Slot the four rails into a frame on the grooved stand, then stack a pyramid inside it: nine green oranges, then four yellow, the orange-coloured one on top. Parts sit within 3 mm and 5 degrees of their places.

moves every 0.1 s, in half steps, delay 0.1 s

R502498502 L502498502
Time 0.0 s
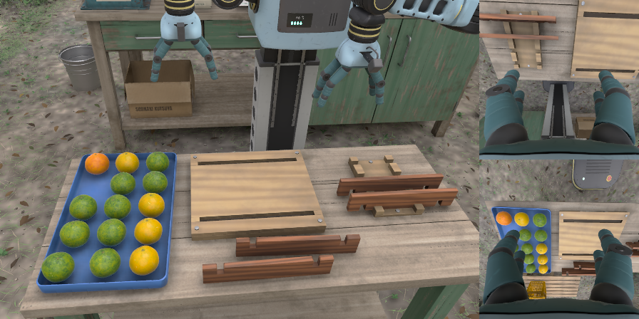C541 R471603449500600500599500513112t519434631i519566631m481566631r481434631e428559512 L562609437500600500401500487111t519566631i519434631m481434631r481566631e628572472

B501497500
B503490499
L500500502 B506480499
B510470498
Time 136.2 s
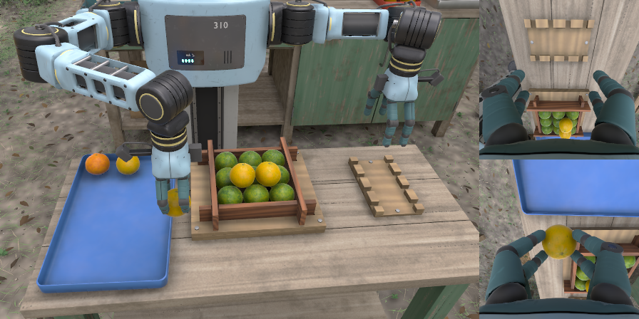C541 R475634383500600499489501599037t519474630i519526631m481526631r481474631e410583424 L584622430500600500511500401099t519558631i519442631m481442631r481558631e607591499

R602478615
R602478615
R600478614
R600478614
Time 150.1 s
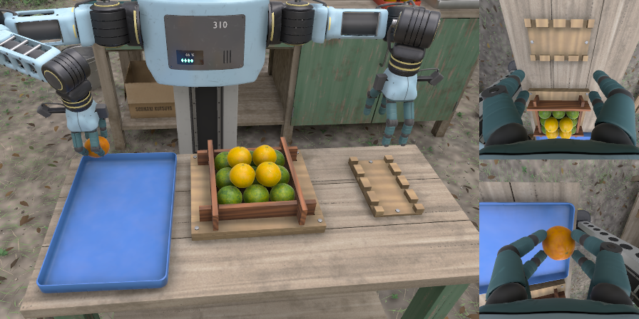C541 R418644436498598521490479597033t519475630i519525631m481528631r481472631e356593468 L584622430500600500511500401099t519558631i519442631m481442631r481558631e607591499

R645466483492500500500e586454370
R649476484490500498500i500489497e601456377
R651478484490500498500e616462384
R653478485491500496500e625464399
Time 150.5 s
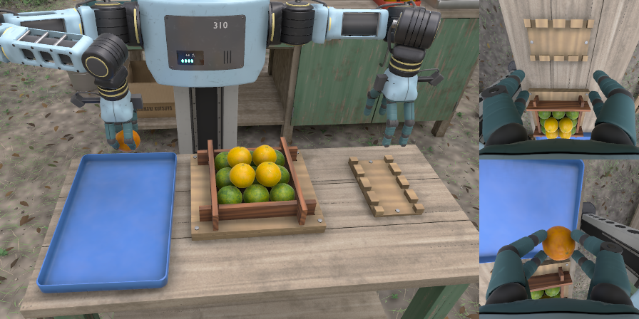C541 R440637432497599516490483598033t519476630i519525631m481528631r481473631e369585447 L584622430500600500511500401099t519558631i519442631m481442631r481558631e607591499

R653478485491500496500
R653480483489500495500
R651480482489500495500
R651478482489500495500
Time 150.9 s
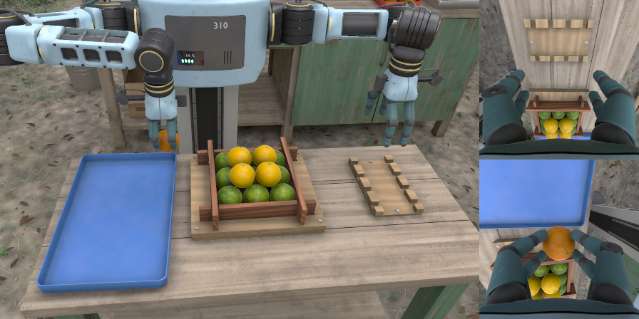C541 R467634428498599510489489599033t519476630i519525631m481528631r481473631e395579430 L584622430500600500511500401099t519558631i519442631m481442631r481558631e607592499

R651478484489500495500
R651478484488500497500
R649480484488500497500
R645480485488500497500
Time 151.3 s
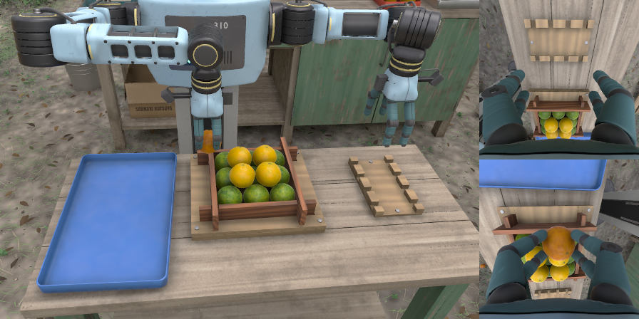C541 R488631425499600506489494599033t519476630i519525631m481528631r481473631e412576425 L584622430500600500511500401099t519558631i519442631m481442631r481558631e607592499

R621492488491500496500
R584512492
R546530496
R519538498
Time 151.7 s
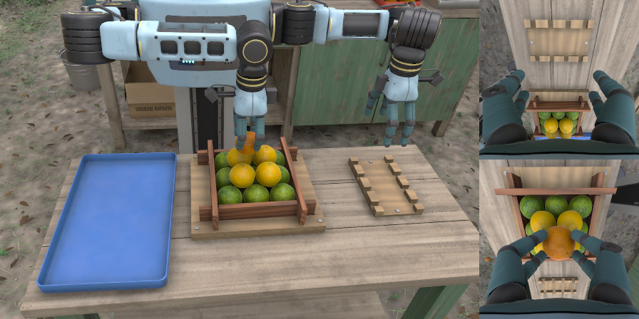C541 R510630423499600501489499599033t519476630i519525631m481528631r481473631e434576426 L584622430500600500511500401099t519558631i519442631m481442631r481558631e607592499

R506534501
R502520502
hold
hold
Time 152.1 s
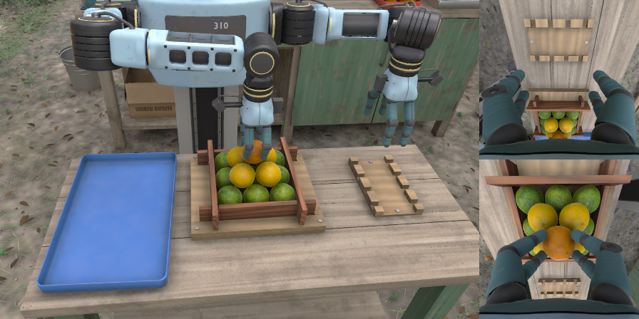C541 R511635422500600501489499599033t519476630i519525631m481528631r481473631e435578426 L584622430500600500511500401099t519558631i519442631m481442631r481558631e607592499

Rt499505499m500486496
hold
R498500502t500504499i500492498m500490497r500511497
R498498502t500502500i500497500m500497500r500504500
R498496502t500499500i500501500m500501500r500499500
R498490502t500497500i500503500m500503500r500497500
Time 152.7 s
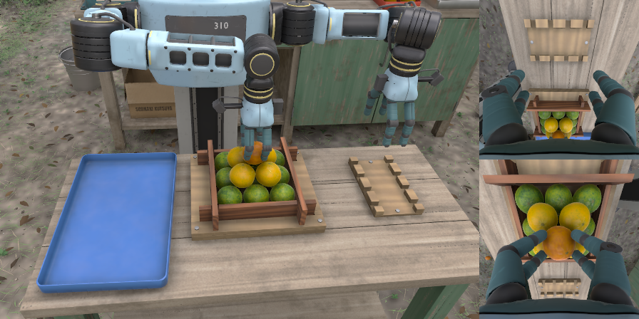C541 R512635422500600500489500599035t519475630i519526631m481529631r481472631e435578426 L584622430500600500511500401099t519558631i519442631m481442631r481558631e607592499

R496484501t500495500i500505500m500505500r500495500
R489468502t500481500i500518500m500516500r500483500
R477456501t500472501i500528500m500526500r500473500
R446456496i500526500m500524500r500476500
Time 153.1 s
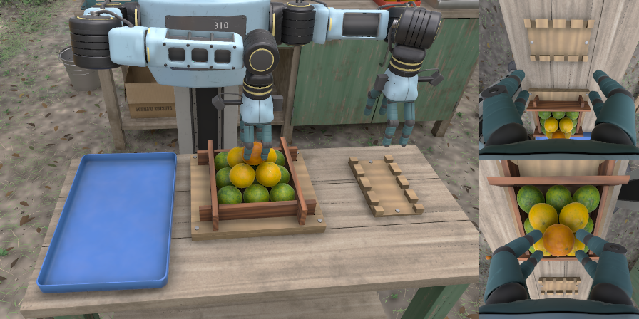C541 R511631422500600500489500599068t519457631i519541632m481543632r481457632e434576426 L584622430500600500511500401099t519558631i519442631m481442631r481558631e607592499

R410464492t500485499
R382476488t500494499
R366482487t500497500
R361488488
